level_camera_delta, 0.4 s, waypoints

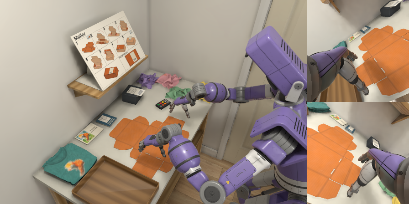R 166 971 1062, 4 100 -3, -86 5 50, 96, tips 15 -12 123, 21 106 124, 4 106 125, -13 107 122. L 7 947 756, 5 100 -2, 88 -5 -48, 96, tips 15 12 123, 21 -106 124, 4 -106 125, -12 -107 122. Base. Camera 1875, 0 64 77, 100 -1 0

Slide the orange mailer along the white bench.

R460550530499497499500t500500500r500500500 L450570510500499501500 B500500500
